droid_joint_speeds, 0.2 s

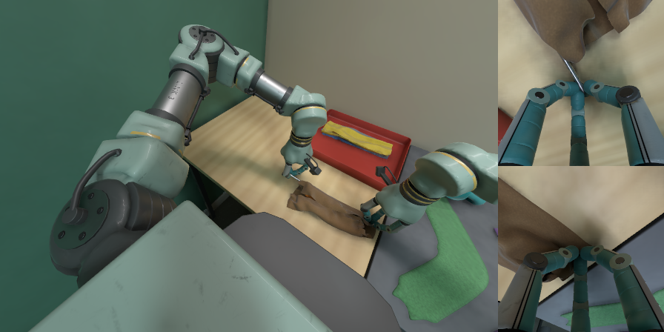R joints 104 28 -114 110 -108 82 -49, 454 -108 16, 1 1 -100, 26 -97 -1, 3, tips 0 -12 147, 8 3 146, -7 3 146. L joints 107 36 -117 114 -107 81 -128, 448 163 17, 0 -1 -100, -100 -2 0, 3, tips 0 12 146, 8 -7 145, -2 -6 143. Torso joints 251. Base. Camera 83 49 482, 49 41 -77, 64 -77 0

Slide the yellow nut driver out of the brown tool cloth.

[0.00, 0.00, 0.00, 0.00, 0.00, 0.00, 0.00, 0.99, 0.000, 0.000, 0.000, 0.000, 0.000, 0.000, 0.000, 0.000, 0.000, 0.01, 0.04, -0.01, 0.01, 0.00, 0.00, -0.03, 0.81, 0.000, 0.000, 0.000, 0.000, 0.000, 0.000, 0.000, 0.000, 0.000, 0.000, 0.000, 0.000, 0.00]
